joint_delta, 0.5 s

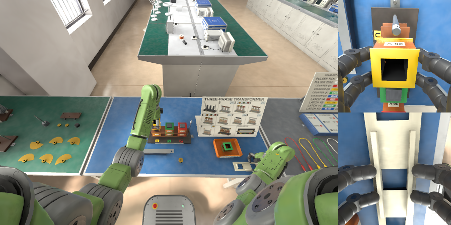R joints 53 -9 56 34 150 97 -82, 330 -532 827, 0 0 -100, -100 1 0, 38, tips 18 -27 131, 18 27 130, -18 27 130, -18 -27 130. L joints -14 11 38 64 119 149 -48, 546 83 1002, 0 0 -100, 100 -1 0, 45, tips 18 30 146, 18 -31 146, -18 -31 146, -18 30 146. Torso joints 829. Base. Head 0 52. Camera 108 0 1669, 61 0 -79, 0 -100 0

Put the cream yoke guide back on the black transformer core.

R500477534513485533485484t500515493i500479491m500479491r500520491 L501506465513529464528485t500477492i500534487m500534487r500468488 B500500500
